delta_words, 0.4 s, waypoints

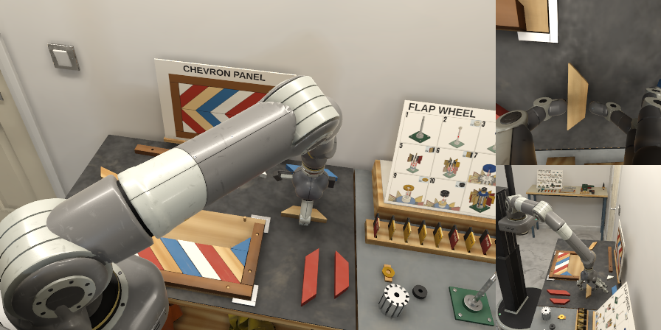R 194 918 786, 1 100 6, 17 -6 98, 35, tips 0 -30 158, 30 119 162, 0 28 160, -30 125 157. Base. Camera 1794, 2 69 73, 100 -3 0

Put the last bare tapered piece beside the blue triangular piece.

R down 9 near 1 tipaway 0 close 9t500502500i500506494m500494499r500501500 B500500500
